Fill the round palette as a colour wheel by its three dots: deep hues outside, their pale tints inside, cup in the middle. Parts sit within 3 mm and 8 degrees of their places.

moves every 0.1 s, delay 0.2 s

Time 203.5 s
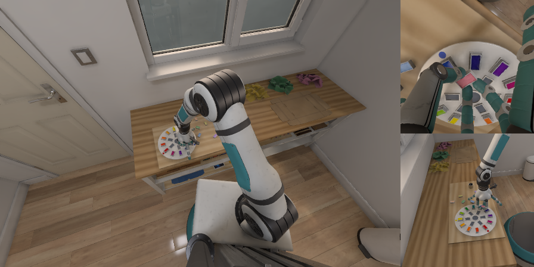C558 R475706361500600500401500512019t500482646i606466635m510514647r490515647l391465633e510560312

R473499501501518501500
R473499501500518500500i499500500m501498499r500498499
R474502501500518500500
R476504500500518501500
R482507500500516501500
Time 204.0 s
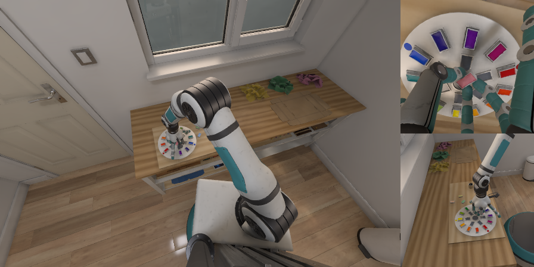C558 R459706362500600500411500546019t500482646i606466635m510514647r490515647l391465633e502565311

R488509500500512500500
R494506500500506500500
R499501499500502501500
hold
hold
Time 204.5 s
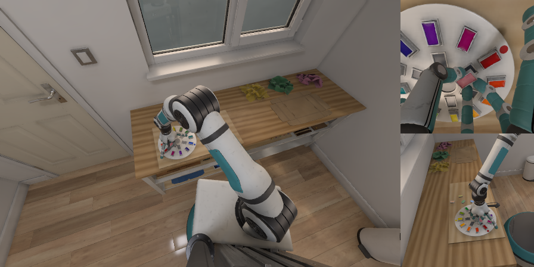C558 R451710362501600500425501567019t500482646i605466635m511514646r490514646l391465633e497571312

R501502499501501500500
R501506500
R501506500500501500500
R501504499
R501503499
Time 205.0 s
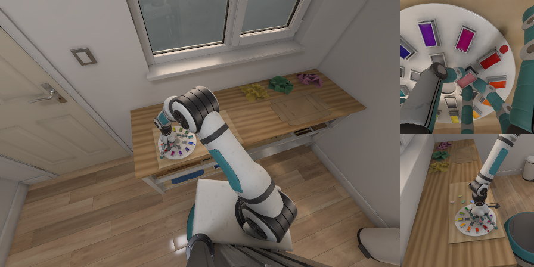C558 R450711362500600500426500568019t500482646i605466635m511514646r490514646l391465633e497572312

R501502499
hold
hold
Rm499499500r499499500
R501499499500501500500t500501500m500499500r500499500
